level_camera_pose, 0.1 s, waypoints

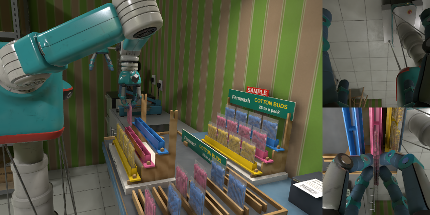R -111 167 804, 0 100 0, -91 0 42, 11, tips 0 -12 123, 13 0 123, 0 12 123, -12 0 123. L -318 51 1184, 0 100 0, 90 0 -44, 126, tips 0 73 123, 73 0 123, 0 -73 123, -73 0 123. Base. Camera 372, 1 21 98, 100 -3 0
R472542451500600500409500542011t500500500i500500500m500500500r500500500 L420513546500600500590500456126t500500500i500500500m500500500r500500500 B500500500

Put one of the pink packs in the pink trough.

R472544451500600500409500542000t500504498i496500498m499494497r507500497 L420513546500600500590500455126 B499500500
